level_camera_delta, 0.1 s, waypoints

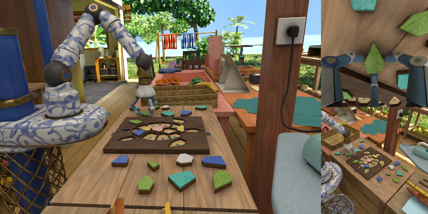R -80 339 1022, 0 100 0, 100 0 -7, 52, tips 0 -34 135, 30 17 135, -29 17 135. Base. Camera 348, -1 28 96, 100 4 0

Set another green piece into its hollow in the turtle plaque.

R499499499500501500501t500500500i501501500m499500500 B500500499
